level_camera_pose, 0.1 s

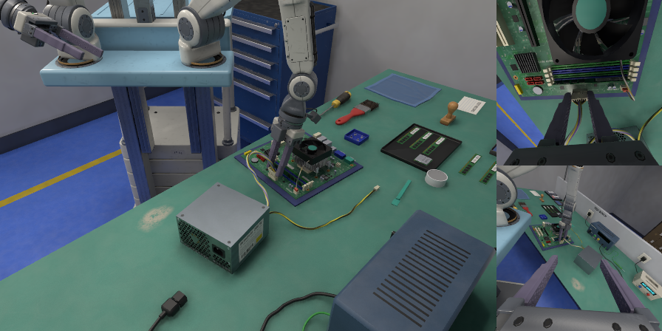R -350 276 773, 88 44 -19, -6 -30 -95, 80. L 70 599 780, -23 97 -6, 59 9 -80, 29. Camera 1491, 0 60 80, 100 1 0
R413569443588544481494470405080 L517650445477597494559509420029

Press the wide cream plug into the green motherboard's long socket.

R412569443 L517650444476597494559509420000
